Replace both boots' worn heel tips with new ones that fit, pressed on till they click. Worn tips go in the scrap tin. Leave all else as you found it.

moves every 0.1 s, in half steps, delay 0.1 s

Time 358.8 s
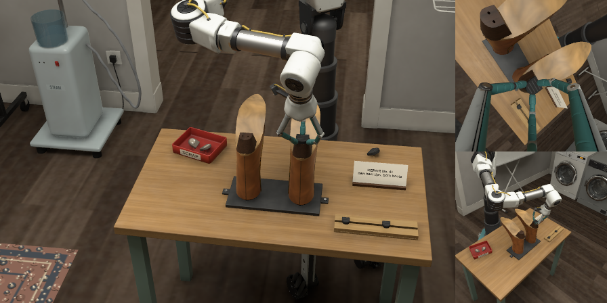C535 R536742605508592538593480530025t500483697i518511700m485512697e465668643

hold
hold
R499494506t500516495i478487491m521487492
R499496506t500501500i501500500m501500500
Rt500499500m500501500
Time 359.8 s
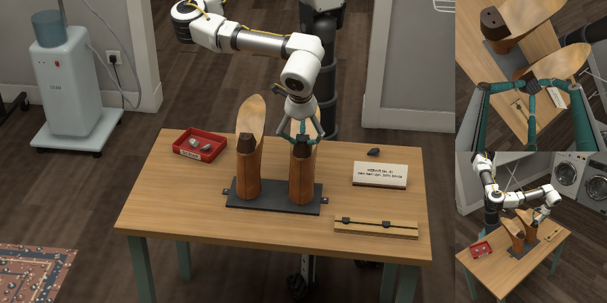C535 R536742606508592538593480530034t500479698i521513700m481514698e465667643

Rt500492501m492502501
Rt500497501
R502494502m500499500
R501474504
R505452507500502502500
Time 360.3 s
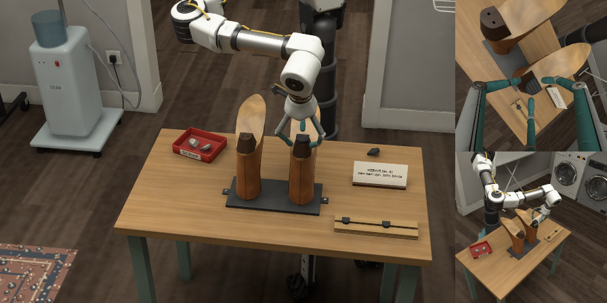C535 R536742606508592538593480530052t500468699i528517700m472516699e465668643

R523430523501512510500
R550424547501526520500
R582436578504542533500
R608458599502554543500e553502463
R624484616499562548500e568510457
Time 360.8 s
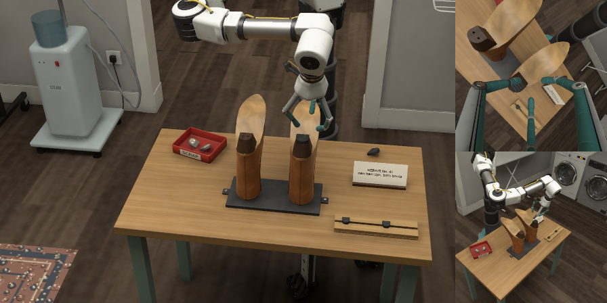C535 R543731613503592538598490516052t500468699i528517700m472516699e467665641

R631504621491566549500
R629526620481564548500
R627546618470560544500e611520453
R622570613456552540500e623528456
R616586609447546533500e639520458
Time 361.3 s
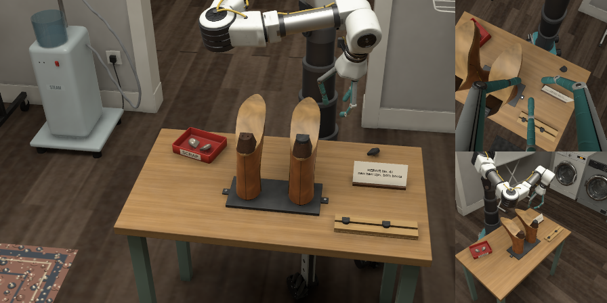C535 R567734635487594530594521475052t500468699i528517700m472516699e484669632

R609602604440538522500e639534470
R599612600440532510500e633552488
R585620600443528490500e599580511
R575622603449522471500e557600530
R559622601459516448500
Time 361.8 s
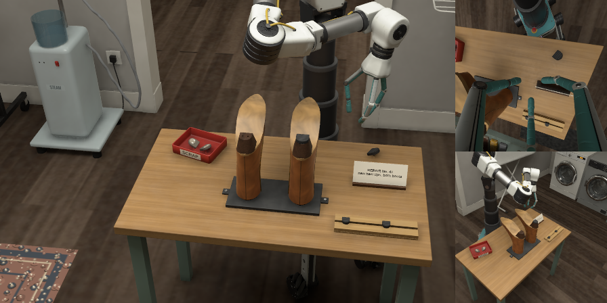C535 R586756652480598497582515445052t500468699i528517700m472516699e512677627

R547618597469510431500
R536616590478504426500e399618587
R530612577483500429500e391606592
R521600553487498448500e415578577
R514584528
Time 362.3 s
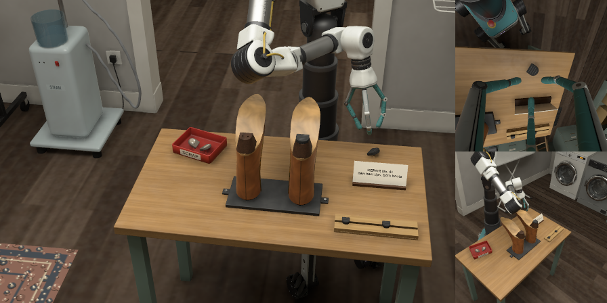C535 R597779668520596479576471441052t500468699i528517700m472516699e505699639

R509556509
hold
hold
hold
hold
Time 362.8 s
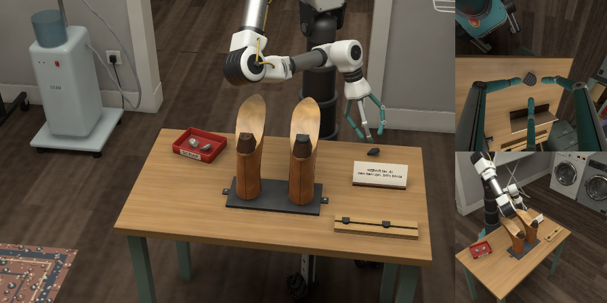C535 R599788670529593477573463443052t500468699i528517700m472516699e499706646

hold
hold
hold
R502500500
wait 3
R504506501
R508516497500502500500
R513530496
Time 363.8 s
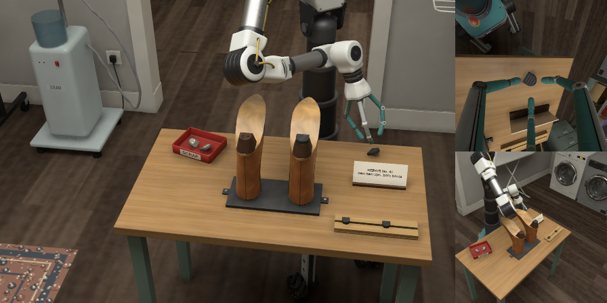C535 R599788669529593477573463443052t500468699i528517700m472516699e499706646

R515538492
R515542492500502500500
R515540492
R513534494e510506503
R511526495
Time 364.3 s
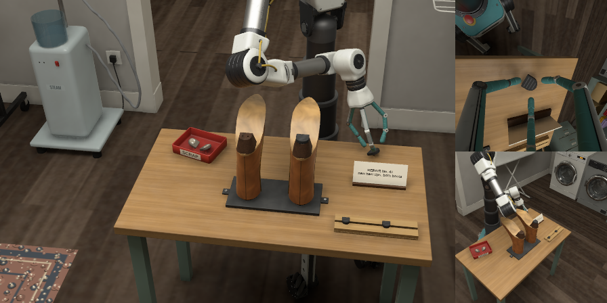C535 R602795668529593477572463442052t500468699i528517700m472516699e501708647

R506516497
hold
hold
hold
Rt500502501i497498500m502499501
Rt500504501i495497500m504498501
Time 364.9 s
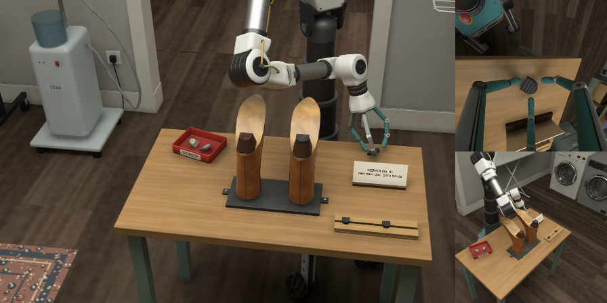C535 R603799667529593477572463441051t500469699i528516700m472516699e503709648

Rt500504500m504498500
Rt500505500i495497500m505497500
Rt500505500i495497500m505497500
Rt500505500i495497500m505497500
Rt500505500i495497500m505497500
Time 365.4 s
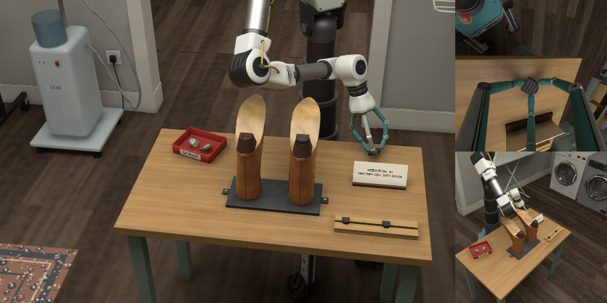C535 R603799667529593477572463442035t500477700i520512700m479512700e503709648

Rt500501500i499500500m501499500
Rt500513496i484491494m517490494
Rt500526490i468481485m533481485
Rt500535485i456475476m545474476
R500494502m543476477
R500488502i458477479m542476478
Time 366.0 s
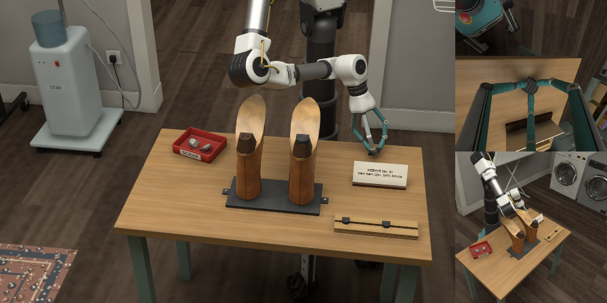C535 R603799667529593477572463442025t500483698i517509698m482510699e503709648

R500476502i459477479
R502468502
R502462502
R502462502
R500472500
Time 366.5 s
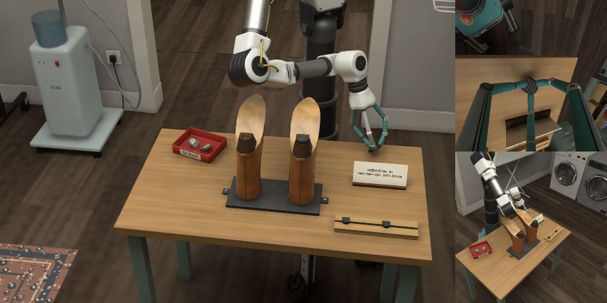C535 R603795667529593477572463442025t500483698i517509698m482510699e502708647

hold
hold
R502496502
hold
hold
hold
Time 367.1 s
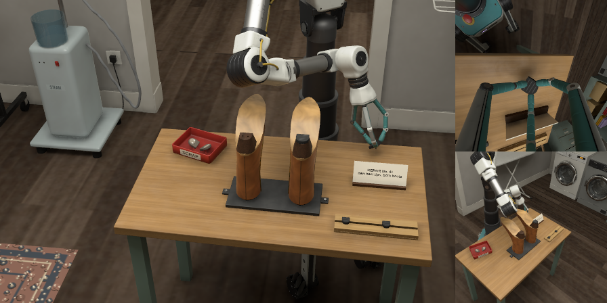C535 R603791667529593477572463442025t500483698i517509698m482510699e502707646

R502478502e497490492
R500454500500502500500e496480483
R494422485506508503500e490462470
R487400464513516506500e481442461
R480382437523524509500e474420450
R471374417530532514500e469404445
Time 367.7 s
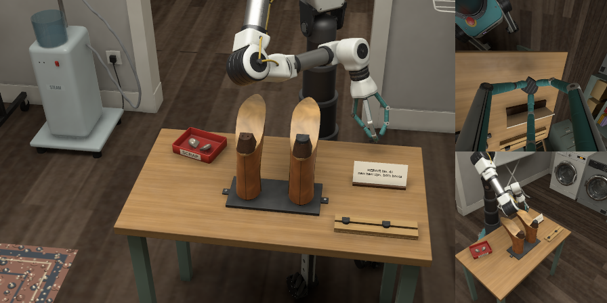C535 R602782665527594478570465438025t500483698i517509698m482510699e501703643

R462372408534538517500e463394447
R452372405536540519500
R438376407536540517500
R425380411536540517500
R410386417534540515500t500531486i459478479m541475478
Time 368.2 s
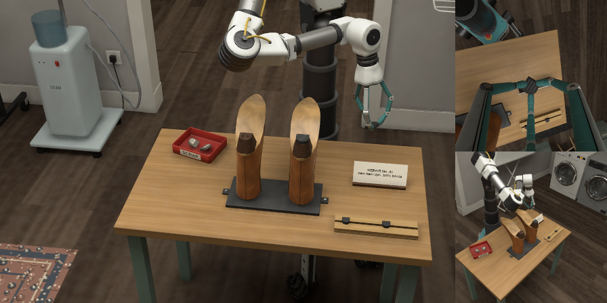C535 R594759648514599494555487418025t500483698i517509698m482510699e495683633

R399392424533538512500
R386400430531538512500
R377408437529538512500
R366420446527536512500e397428543
R359432455523536511500
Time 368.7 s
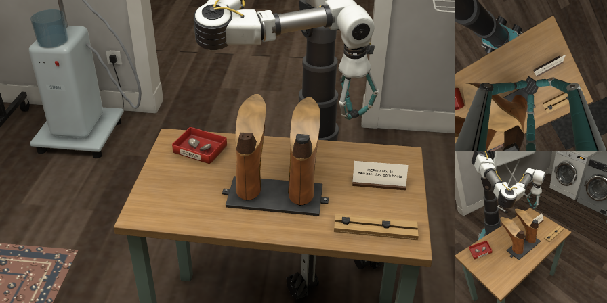C535 R574739633506599512532510406025t500483698i517509698m482509699e478667634

R349446465519538511500
R344462477515538510500
R338478488511538512500
R337490498507536511500
R336502504505534511500
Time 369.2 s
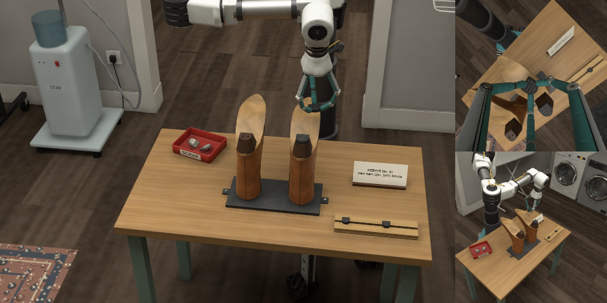C535 R544729626505597523507523403025t500483698i517509698m482509699e457656647

R338508504503532510500
R349514498503528508500
R364518490501524508500
R394520480
R425522476499508504500
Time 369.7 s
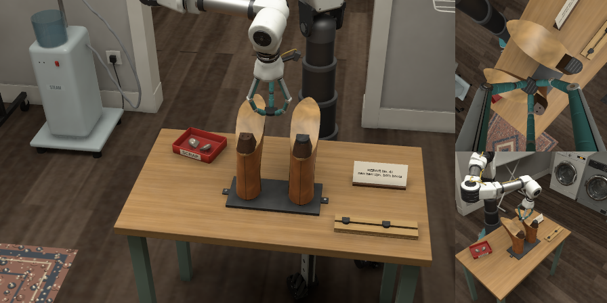C535 R513731625505597525485525404025t500483698i517509698m482509699e441649666

R456516482
R479508489
hold
hold
hold
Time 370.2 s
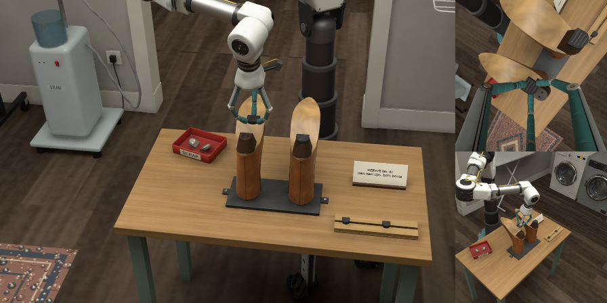C535 R503734621504597525481525405025t500483698i517509698m482509699e439647670

hold
hold
R503496505
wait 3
R495498493
R486500482
R478502471
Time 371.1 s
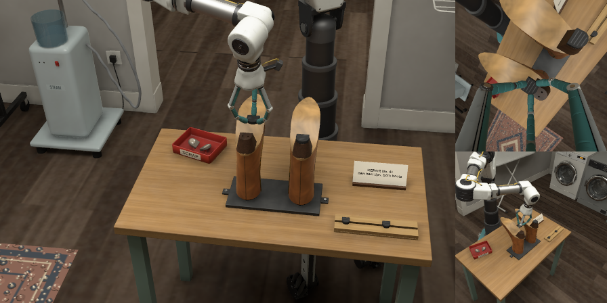C535 R503734621504597525481525405025t500483698i517509698m482509699e439647670

R473506464500498500500
R474508466
R477512475
R486512486
R493512495
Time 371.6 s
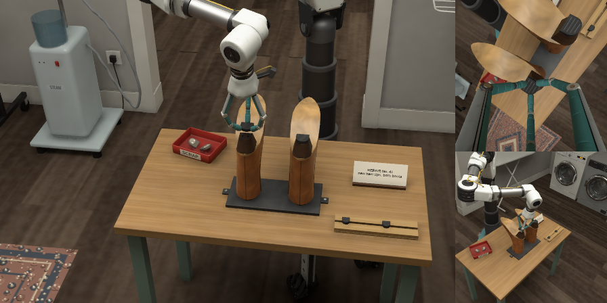C535 R498736614504597525482525405025t500483698i517509698m482509699e440648668

R498512500
R502512502
R502512502
R502510502
R502510502502500500500
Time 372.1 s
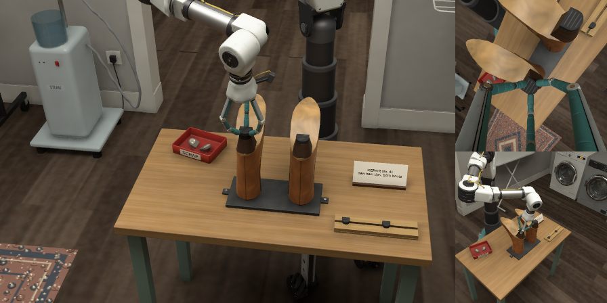C535 R498739614504597525482525405025t500483698i517509698m482509699e440649667

R502512502
R502514502506500499500
R502518500508500499500t500532486i460478480m541476479
R500522500508500497500
R502524500508500497500
